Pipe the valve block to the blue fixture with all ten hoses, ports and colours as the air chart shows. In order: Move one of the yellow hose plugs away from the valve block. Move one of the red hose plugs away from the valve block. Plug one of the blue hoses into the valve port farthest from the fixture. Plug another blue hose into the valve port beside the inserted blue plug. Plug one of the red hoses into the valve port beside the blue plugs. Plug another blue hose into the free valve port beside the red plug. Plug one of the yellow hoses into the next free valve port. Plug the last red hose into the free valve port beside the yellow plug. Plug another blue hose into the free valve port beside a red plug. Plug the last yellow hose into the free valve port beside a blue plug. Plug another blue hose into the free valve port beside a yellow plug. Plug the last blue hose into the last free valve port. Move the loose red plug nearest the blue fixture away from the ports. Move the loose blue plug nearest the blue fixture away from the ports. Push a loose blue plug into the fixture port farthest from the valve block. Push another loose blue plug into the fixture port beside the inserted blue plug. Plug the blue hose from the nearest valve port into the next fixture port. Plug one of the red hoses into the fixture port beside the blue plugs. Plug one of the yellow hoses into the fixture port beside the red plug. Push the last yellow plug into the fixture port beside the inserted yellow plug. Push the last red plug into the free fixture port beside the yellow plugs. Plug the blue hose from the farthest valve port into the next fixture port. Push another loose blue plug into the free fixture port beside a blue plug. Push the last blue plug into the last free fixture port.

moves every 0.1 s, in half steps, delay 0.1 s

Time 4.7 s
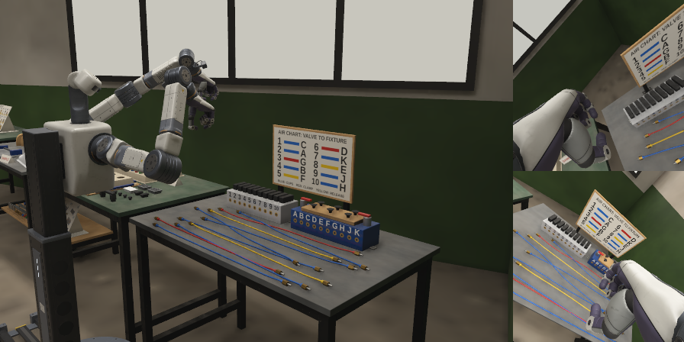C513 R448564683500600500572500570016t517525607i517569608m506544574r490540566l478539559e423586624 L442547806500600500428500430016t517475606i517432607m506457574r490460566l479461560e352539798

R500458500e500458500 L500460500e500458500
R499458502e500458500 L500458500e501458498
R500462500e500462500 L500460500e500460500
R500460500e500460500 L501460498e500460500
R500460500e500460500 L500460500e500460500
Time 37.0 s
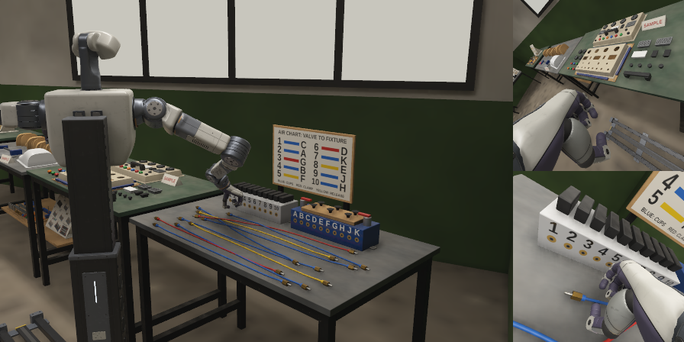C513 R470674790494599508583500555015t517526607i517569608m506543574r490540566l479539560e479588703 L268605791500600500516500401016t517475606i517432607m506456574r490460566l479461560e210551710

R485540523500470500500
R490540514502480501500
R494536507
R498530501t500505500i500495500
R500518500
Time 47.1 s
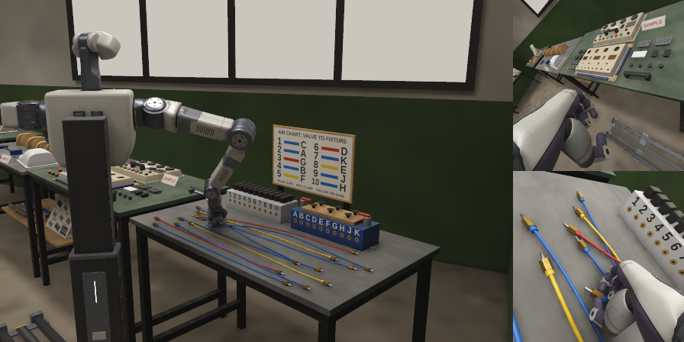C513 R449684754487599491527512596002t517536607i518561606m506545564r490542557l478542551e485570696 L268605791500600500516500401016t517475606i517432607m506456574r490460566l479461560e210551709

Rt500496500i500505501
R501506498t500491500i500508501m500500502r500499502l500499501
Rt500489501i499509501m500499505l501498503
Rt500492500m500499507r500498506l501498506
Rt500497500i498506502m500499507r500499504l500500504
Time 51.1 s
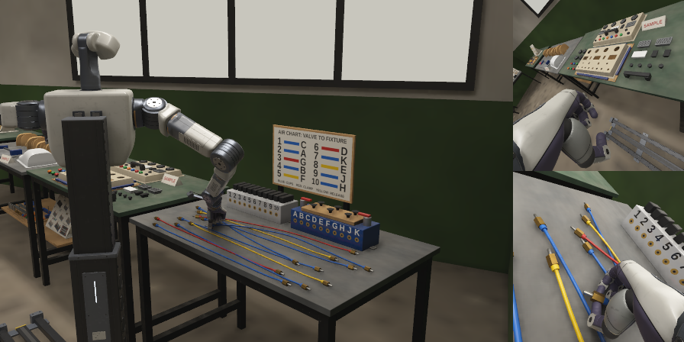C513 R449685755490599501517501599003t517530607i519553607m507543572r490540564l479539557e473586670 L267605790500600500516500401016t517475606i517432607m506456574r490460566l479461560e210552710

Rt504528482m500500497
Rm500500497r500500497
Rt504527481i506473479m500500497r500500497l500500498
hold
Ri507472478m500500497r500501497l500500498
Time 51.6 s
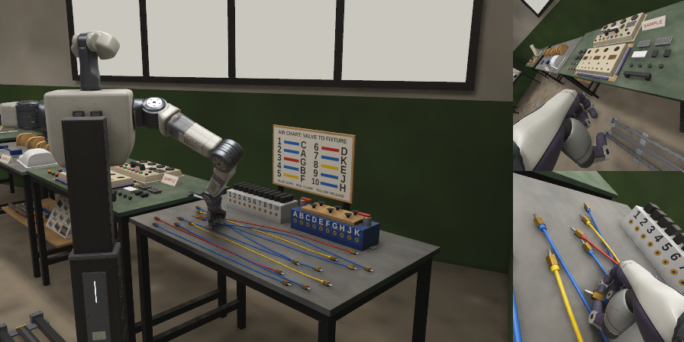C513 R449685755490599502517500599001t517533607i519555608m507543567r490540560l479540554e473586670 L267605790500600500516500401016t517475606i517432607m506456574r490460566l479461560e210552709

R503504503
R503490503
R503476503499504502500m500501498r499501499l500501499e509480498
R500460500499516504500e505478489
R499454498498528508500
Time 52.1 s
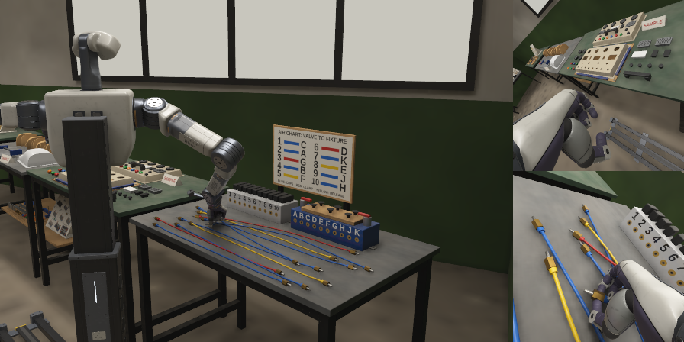C513 R449683755489599502518500598001t517533608i519555608m507544564r490541557l479540552e473584669 L268605791500600500516500401016t517475606i517432607m506456574r490460566l479461560e210552709

R499450502497540512500t504527480m500501499r500501499l500501499
R499452510496546513500
R499464525494550513500
R501480540494554515500e480550511
R502494551496556515500e479564529
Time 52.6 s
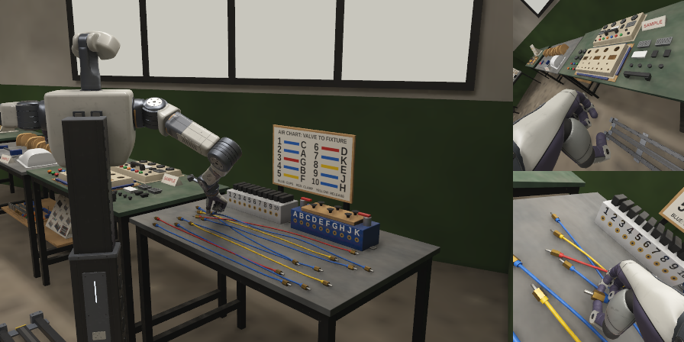C513 R449671757480598504552507585002t516533608i519555608m507545562r490542556l478542551e470585664 L267605791500600500516500401016t517475606i517432607m506456574r490460566l479461560e210552709

R501500556494556515500e474574540
R500502558494554515500e470576548
R499502556494552515500e466572553
R499504556494554515500e463572558
R500502558496554515500e461568564
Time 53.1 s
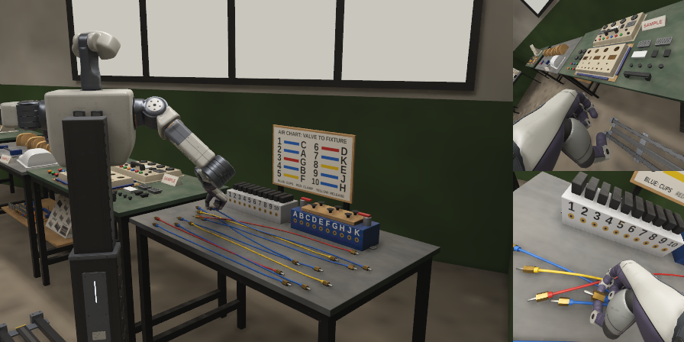C513 R449670772470595512585521548002t515533608i519555608m507545562r490542556l478542551e463603675 L268605791500600500516500401016t517475606i517432607m506456574r490460566l479461560e210551710

R500502558496554513500e460562568
R499502556494554515500e456554573
R499502556494554515500e455548577
R499502556494554515500e455542579
R499502556494554515500e454536581
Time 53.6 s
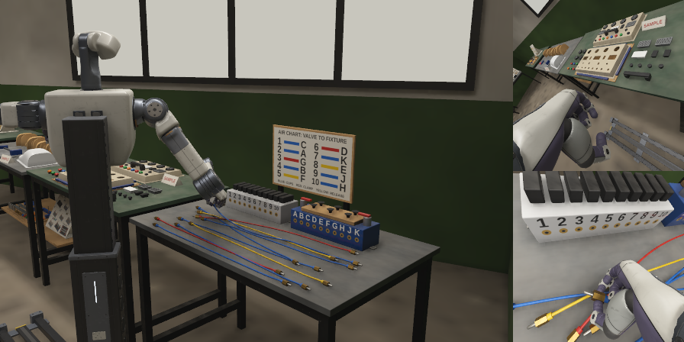C513 R448671788466591524593535500002t515533608i519555608m507545562r490542556l478542551e452619693 L268605791500600500516500401016t517475606i517432607m506456574r490460566l479461560e210551710

R499502556494554515500e452530580
R499502556494554513500t507526479r500501500e454522581
R497502553496552513500
R497502549496548513500
R498502543495542511500
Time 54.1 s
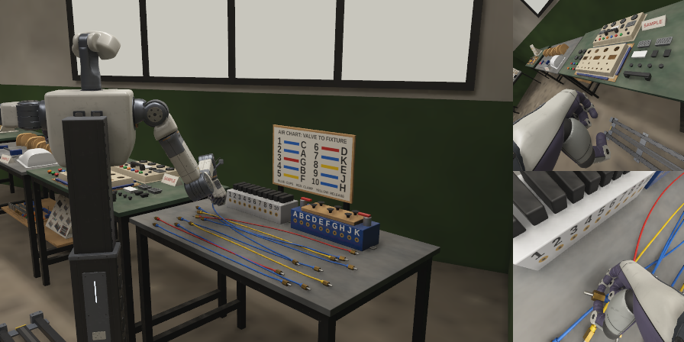C513 R448671803468587537576547455002t515534608i519555608m507545562r490543556l478542551e440626715 L268605791500600500516500401016t517475606i517432607m506456574r490460566l479461560e210552710

R498500535496532507500
R499500525498524506500
hold
R501500502
R500498500500500500500
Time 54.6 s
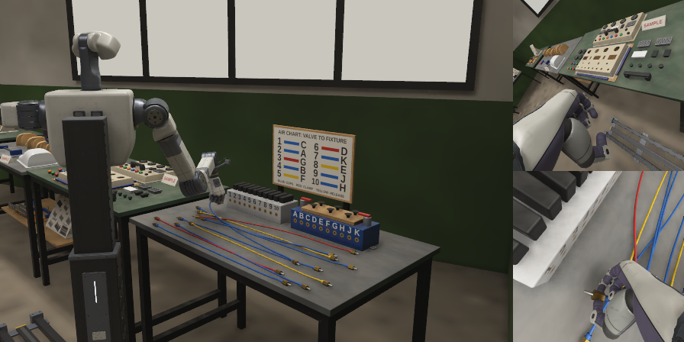C513 R448671812473586542558550435002t516534607i519556608m507545562r490543556l478542551e433627726 L268605791500600500516500401016t517475606i517432607m506456574r490460566l479461560e210552710

hold
hold
hold
hold
hold
R517510513
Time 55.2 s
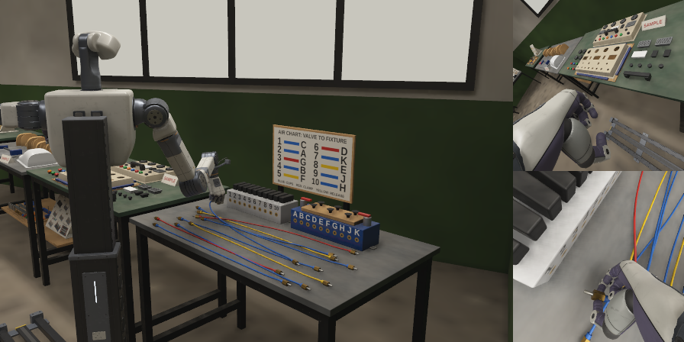C513 R448671812473586542558550435002t516534607i519556608m507545562r490543556l478542551e433627727 L268605791500600500516500401016t517475606i517432607m506456574r490460566l479461560e210552709

R532520528
R538524536501504498500
R534522535504506495500
R529516529507508491500
R523508521509508490500
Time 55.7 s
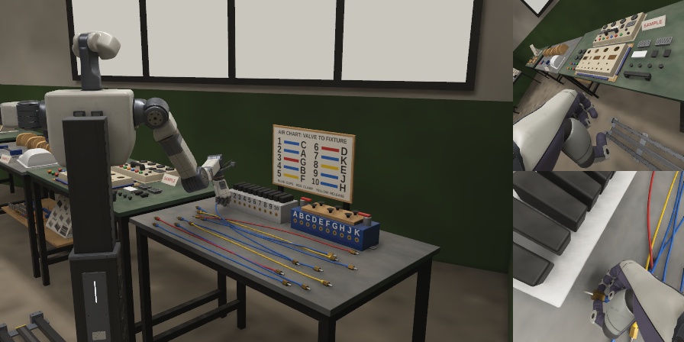C513 R456676819476586544557550434002t516534607i519556608m507545562r490543556l478542551e434624733 L268605791500600500516500401016t517475606i517432607m506456574r490460566l479461560e210552709

R514502510508506494500
hold
hold
hold
R499500502
hold
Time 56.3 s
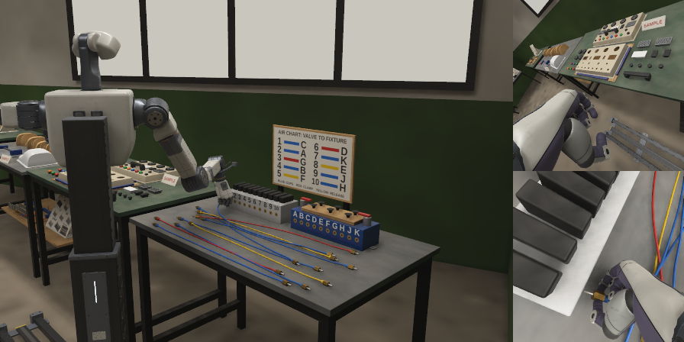C513 R458677821480585549556551435002t516534607i519556608m507545562r490543556l478542551e434623734 L268605791500600500516500401016t517475606i517432607m506456574r490460566l479461560e210552709

Rt506526480i507471477
hold
hold
hold
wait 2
R500500500500502500500
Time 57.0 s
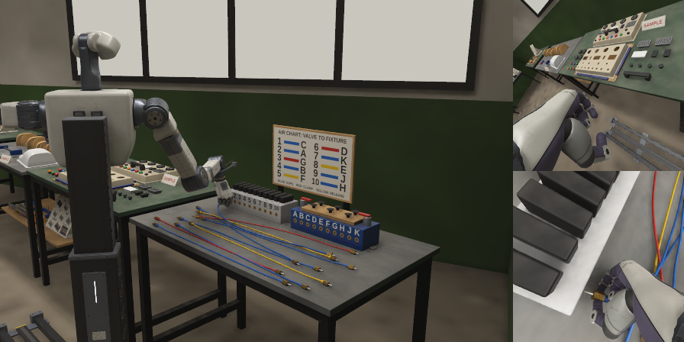C513 R458677821480585549556551435002t516534607i519556608m507545562r490543556l478542551e434623734 L268605791500600500516500401016t517475606i517432607m506456574r490460566l479461560e210552709

R502498501498510499500
R503498503498516501500
R503498505499514502500
R503500505500506500500
R505500505
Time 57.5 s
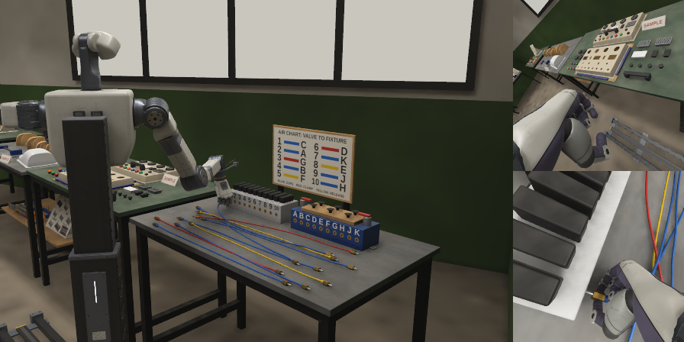C513 R459677822484585550550550430002t516534607i519556608m507545562r490543556l478542551e433623736 L268605791500600500516500401016t517475606i517432607m506456574r490460566l479461560e210552709

R509500507
R510498509499502502500
R507498510
R506498508
R505498505500502500500
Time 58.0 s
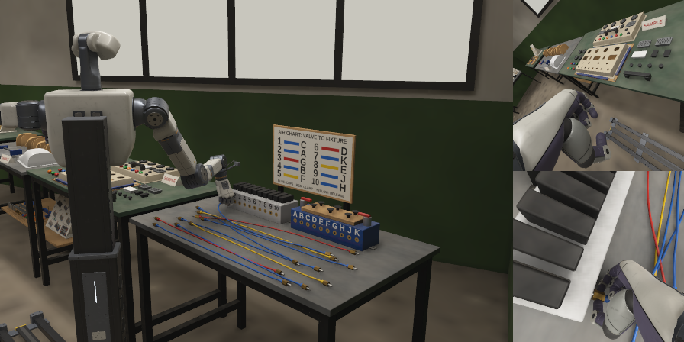C513 R460677824484586549549550429002t515534607i519556608m507545562r490543556l478542551e433622739 L267605791500600500516500401016t517475606i517432607m506456574r490460566l479461560e210552709

hold
hold
R510498509511498520500e517496492
R513498512524496540500e523496486
R517498513534500549500t508525481
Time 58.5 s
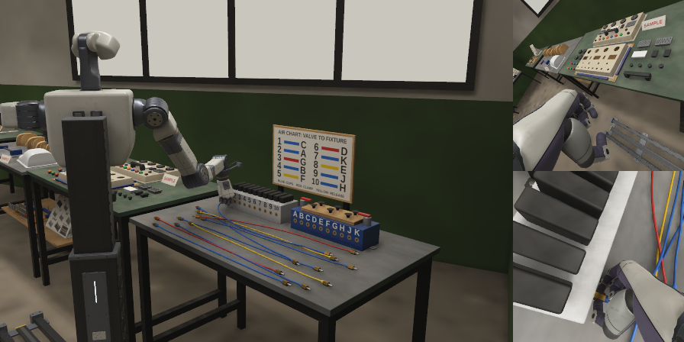C513 R461676825476581553544558432002t516534607i519556608m507545562r490543556l478542551e434621739 L267605791500600500516500401016t517475606i517432607m506456574r490460566l479461560e210552709

R513498512530504542500
R511498512490506499500
R510498515458506465500
R513498514488506492500
R515496513531504532500
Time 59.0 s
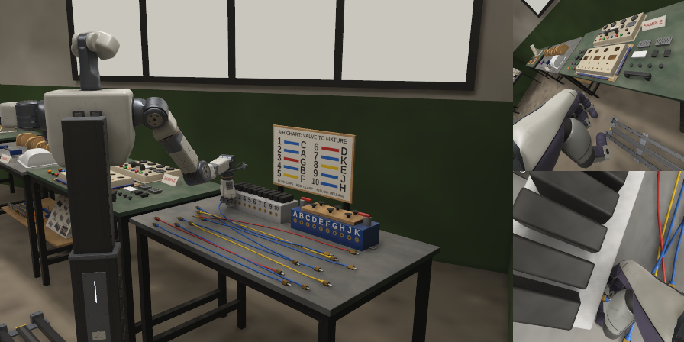C513 R461676826472581552537559428001t515535606i518557609m507545562r490543556l478542551e436619741 L267605790500600500516500401016t517475606i517432607m506456574r490460566l479461560e210551709

R516496509510500507500t508524484i508470475
R516496509472496467500
R515500513494496486500
R513504512536496527500
R511500505539498532500
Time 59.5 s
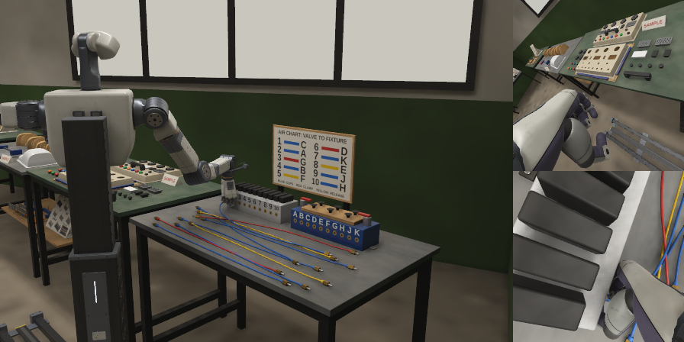C513 R462676827467575558535566434001t515536605i518557609m507545562r490543556l478542551e436619742 L267605791500600500516500401016t517475606i517432607m506456574r490460566l479461560e210551709

hold
hold
R510500507
hold
R506500500502498499500t508523486
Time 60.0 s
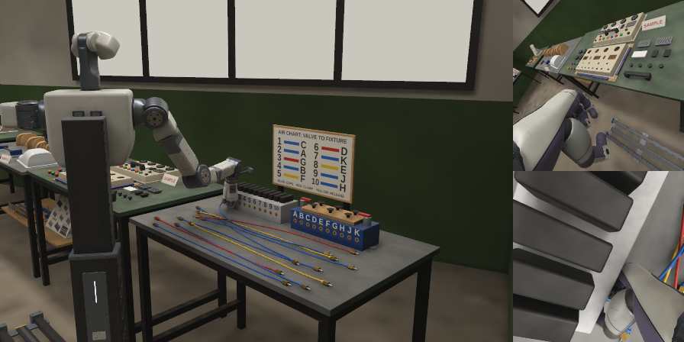C513 R462676827460564566528577443001t515535605i518557609m507545562r490543556l478542551e436621736 L267605791500600500516500401016t517475606i517432607m506456574r490460566l479461560e210551709

R502500494505494497500
R498500493505494495500
R494500490
R494500490501498498500
hold
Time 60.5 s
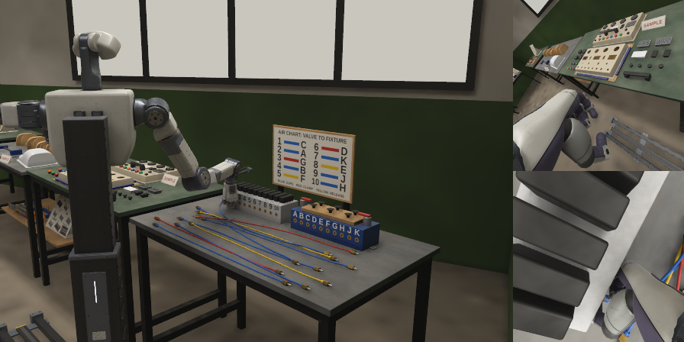C513 R461676826460562567532578446002t518534606i518556609m507545562r490543556l478542551e435623733 L268605791500600500516500401016t517475606i517432607m506456574r490460566l479461560e210551710

hold
R502500499496502499500
R507500504490504497500
R509500507482504491500
R509500507478504483500
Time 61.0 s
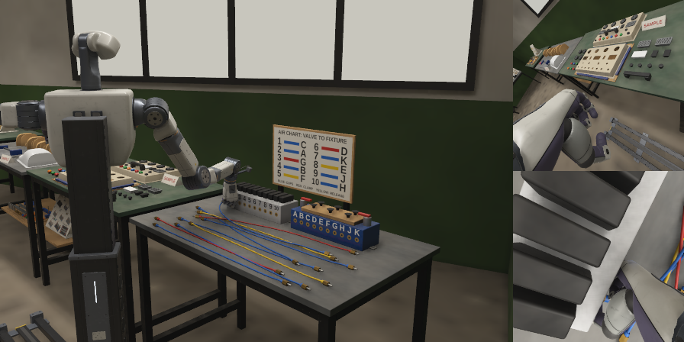C513 R461676826461566564533575443002t517534606i518556609m507545562r490543556l478542551e436622735 L267605791500600500516500401016t517475606i517432607m506456574r490460566l479461560e210551709

R506500502486500484500t507524485i508470474
R501500498495496488500t506519490i506475482
R501500496500496494500t502507497i502490495
Rt500499500i500501500
Rt500497500i500503499
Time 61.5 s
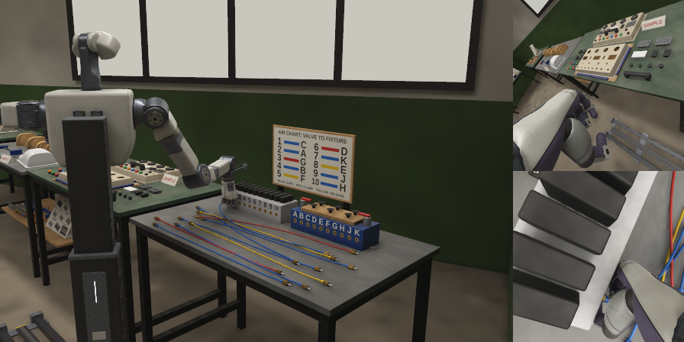C513 R462676826468575558541566437003t517533607i518556609m507545562r490543556l478542551e436621737 L268605791500600500516500401016t517475606i517432607m506456574r490460566l479461560e210551710

R500500500t500496499i499505499
Rt499489500i498513498m500499505r500498503l500499504
Rt500489501m500498507r500497504l500499503
Rt500496500i499507499m500499508r500498506l501498506
Rt501502499i500501500m500500506r500499503l500499503
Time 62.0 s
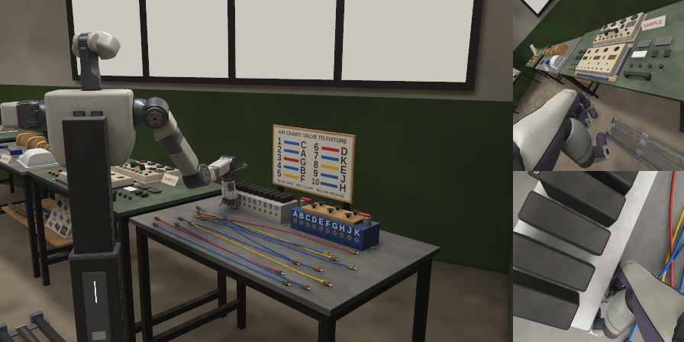C513 R462676826468575558541566437020t516522607i517570607m507544568r490541559l478541554e436621737 L268605791500600500516500401016t517475606i517432607m506456574r490460566l479461560e210551710

R501498498t501504499i500498500m500500505r500500502
R501494496r500500502l500500502
R501482482500498500500e512504479
R500468469499494498500r500500502
R489462466498482491500r500500502l501500502
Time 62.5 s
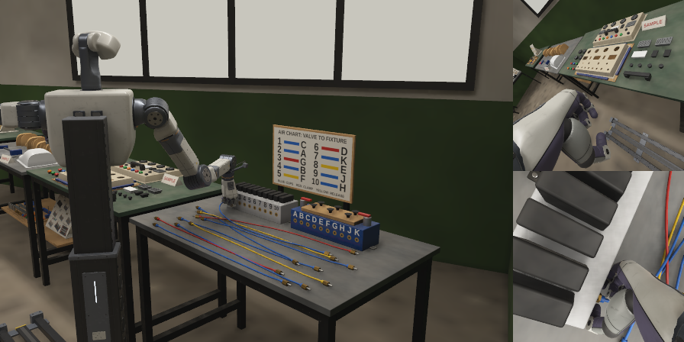C513 R462674823468575557542566438016t517525606i517569607m507543574r490540563l478539558e437622735 L268605791500600500516500401016t517475606i517432607m506456574r490460566l479461560e210551709

R475464472498470485500r500500502
R462468479498460479500r500500502
R456468486499452475500
R455476489497448474500
R459486492497448474500
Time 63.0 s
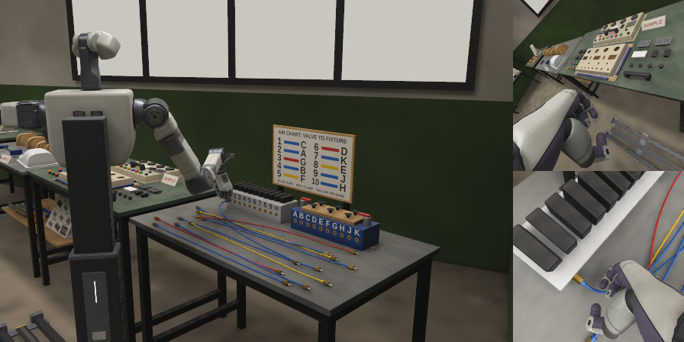C513 R453665817465582545571555456015t517525606i517569607m507543574r490540566l479539559e440624726 L267605791500600500516500401016t517475606i517432607m506456574r490460566l479461560e210551709

R462494495497450474500
R463502498497450474500e525490486
R464506502497448474500
R466510503497448474500
R465512505499450475500
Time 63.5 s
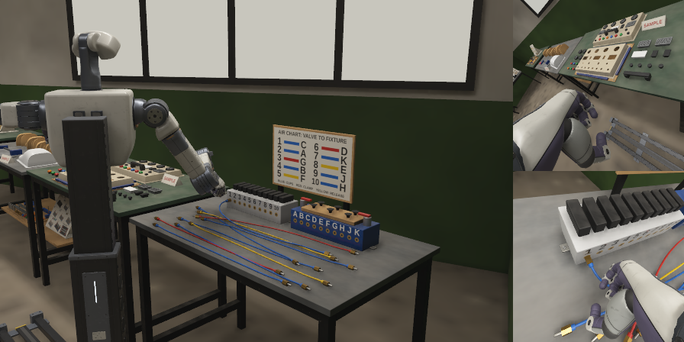C513 R444665815470592526594533495015t517525606i517569607m507543574r490540566l479539559e446622722 L268605791500600500516500401016t517475606i517432607m506456574r490460566l479461560e210551709

R466514503499450475500
R464512502497448474500
R463512504497450474500
R468512503498454477500
R470512502498458479500e516488502
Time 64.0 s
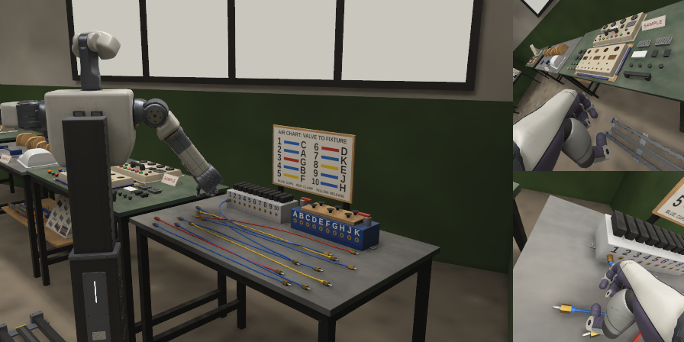C513 R435668816484598512591510539015t517525606i517569607m507543574r490540566l479539559e449619722 L268605791500600500516500401016t517475606i517432607m506456574r490460566l479461560e210551710

R475510501499464483500
R481506503499472487500
hold
R498502501501496498500
R500500500
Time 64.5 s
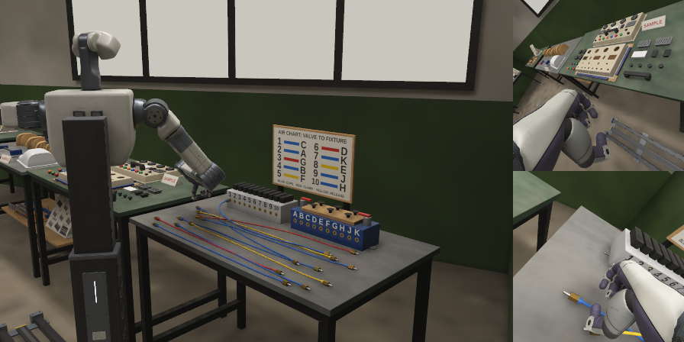C513 R430670816494599508580500560015t517525606i517569607m507543574r490540566l479539559e452617722 L268605791500600500516500401016t517475606i517432607m506456574r490460566l479461560e210551710

hold
R499504502
R490526514500498500500
R478550525
R478558525500498500500
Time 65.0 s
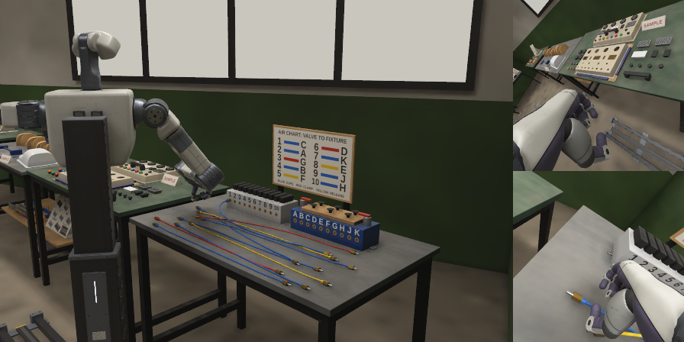C513 R429674818494599508579500561015t517525606i517569607m507543574r490540566l479539559e450618723 L268605791500600500516500401016t517475606i517432607m506456574r490460566l479461560e210551709

R484552518
R493542510
R498534501t500505500i500495500
R501520498
hold
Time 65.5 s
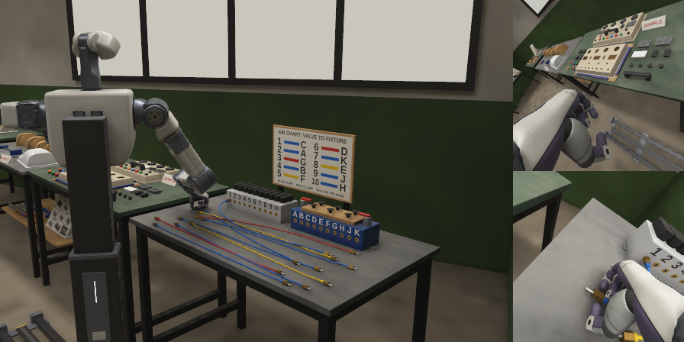C513 R426685821494599508579500562013t517527606i517566607m507543574r490540566l479539559e443622726 L268605791500600500516500401016t517475606i517432607m506456574r490460566l479461560e210551710

Ri500495500
hold
Rt500502501i500496501
Rt500503501i500496501
Ri501496500
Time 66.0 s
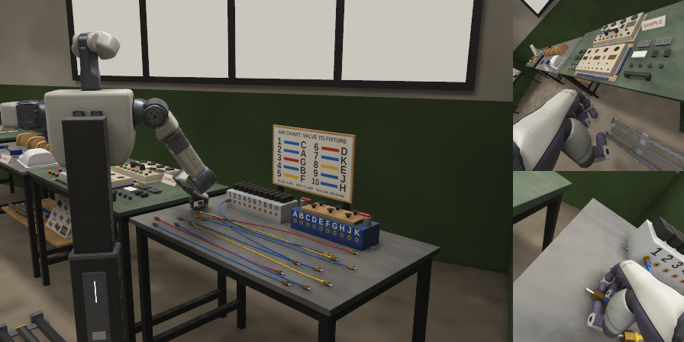C513 R426685821494599509579500562007t517530606i518561608m507543574r490540566l479539559e443622726 L267605791500600500516500401016t517475606i517432607m506456574r490460566l479461560e210551709

Rt501504498i501496498
Rt502514492i503486491m500500498r500500497l500500498
Rt503523485i505479484m500500497
Rt503525484i505477483m500500497l501500497
Rt504525485i505478485m500500497r500500497
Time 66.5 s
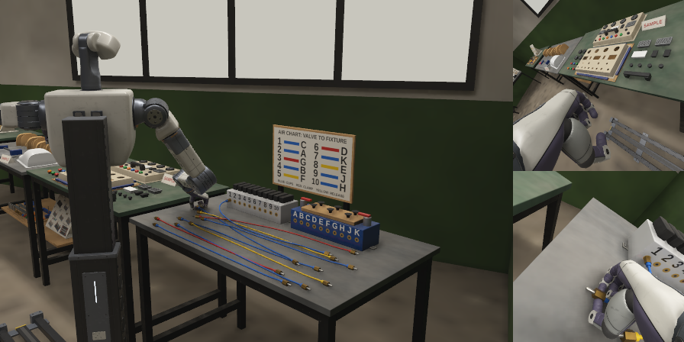C513 R426686821494599508579500562001t518534604i519557605m507543571r490540564l479539558e443622726 L268605791500600500516500401016t517475606i517432607m506456574r490460566l479461560e210551709

Ri505478486m500500497l501500498
R502502501m500500497r500500497l500500498
Rm500500497r500500497l500500498
hold
R502500501i505477484m500500497r500501497l500501498
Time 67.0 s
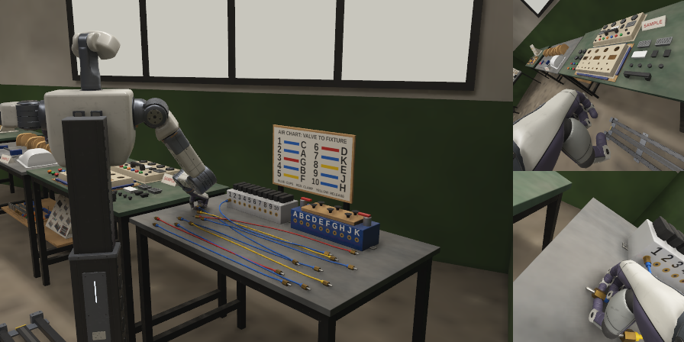C513 R426686821494599508579500562001t518535605i519558606m507544567r491540560l479540554e443622726 L267605791500600500516500401016t517475606i517432607m506456574r490460566l479461560e210551709

R502488501
R502472501499502502500e513492504
R500454500501512504500t503524482m500501498r499501498l500501498e511492505
R500444500502524509500
R505444497500536515500
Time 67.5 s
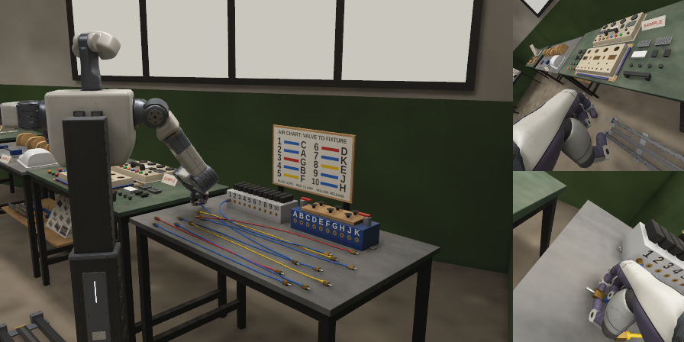C513 R426679821492599509582501557001t517535606i519557606m507544564r490541557l479541552e444621727 L268605791500600500516500401016t517475606i517432607m506456574r490460566l479461560e210552709

R516452494499544516500t504524483r500502499
R529468487501550519500
R538488482500552521500
R546498478500552521500
R546502476500552521500e494506490
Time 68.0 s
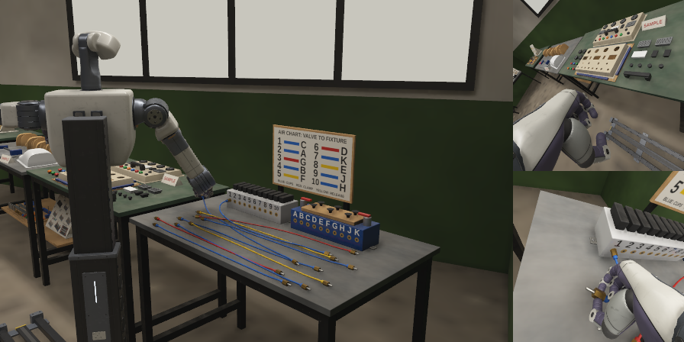C513 R432670818480597516597517518001t518535606i519558606m507545563r490543556l478541551e442623726 L267605791500600500516500401016t517475606i517432607m506456574r490460566l479461560e210551709

R546504478498552520500e494506492
R545504480498552520500e491506495
R546504478500554521500
R546504478501552519500
R544504475501552519500
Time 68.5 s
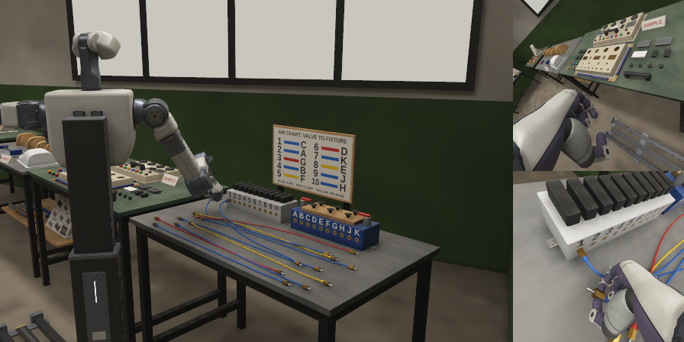C513 R444671813472592528589536471001t518535606i519558606m507545563r490543556l478541551e439625724 L268605791500600500516500401016t517475606i517432607m506456574r490460566l479461560e210551709

R544504477500552521500
R543504479499550518500
R543508487499544516500
R542520506501530511500
R543528525500514506500
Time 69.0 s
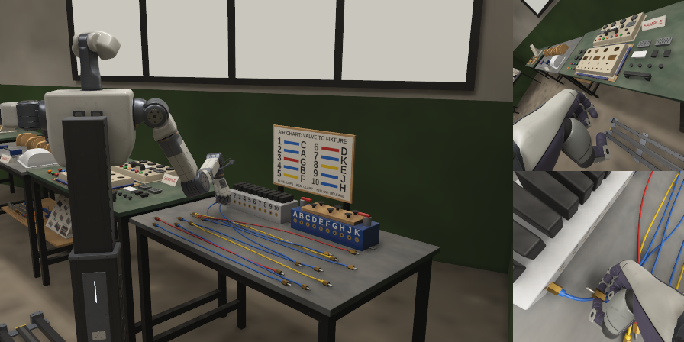C513 R456672808472587541561549437001t518535606i519558606m507545563r490543556l478541551e436626724 L268605791500600500516500401016t517475606i517432607m506456574r490460566l479461560e210551709

R539524532
R532514532
R517506519500498500500
R507500506t504524482i505477485
hold
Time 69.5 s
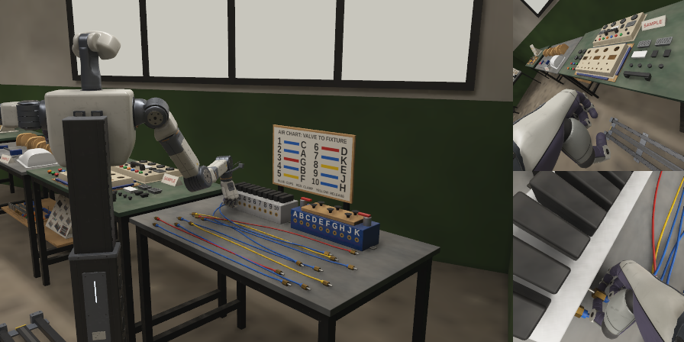C513 R464677815471586542557550435001t518535606i519558606m507545563r490543556l478541551e437623732 L268605791500600500516500401016t517475606i517432607m506456574r490460566l479461560e210551709

hold
hold
hold
hold
hold
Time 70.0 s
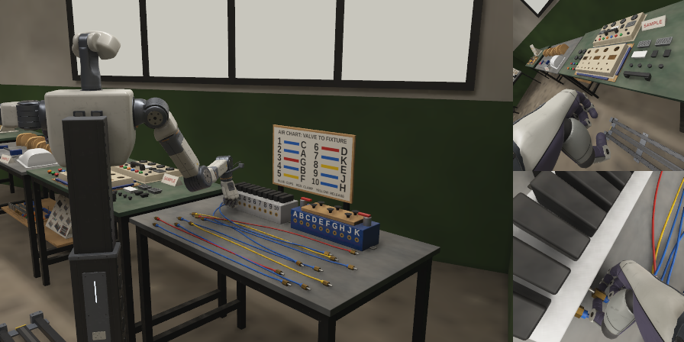C513 R464677815471586542558550436001t518535606i519558607m507545563r490543556l478541551e438622732 L268605791500600500516500401016t517475606i517432607m506456574r490460566l479461560e210551709

hold
hold
R503500503500496500500
R507498506501494498500
R508498509
R508500509500498500500
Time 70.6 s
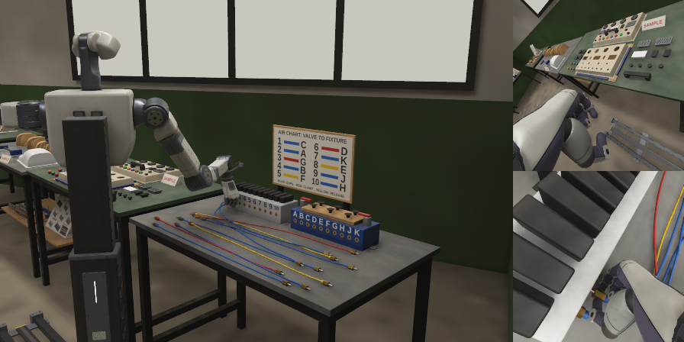C513 R465677816471586541560550437001t518535606i519558607m507545563r490543556l478541551e438622733 L268605791500600500516500401016t517475606i517432607m506456574r490460566l479461560e210551709

R507500510498502501500
R507498510
R506498508
hold
hold
